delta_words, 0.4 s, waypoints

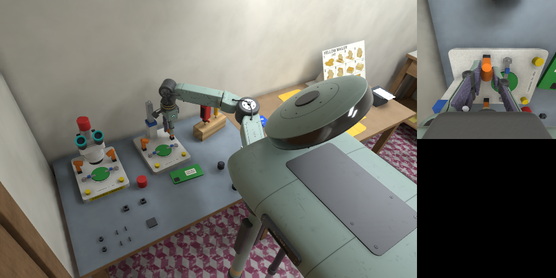R -137 944 1038, 0 100 0, 56 0 -83, 22. Base. Camera 1036, 4 69 72, 100 -6 0

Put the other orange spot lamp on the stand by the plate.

R down 15 tipaway 0 close 22 B499500500
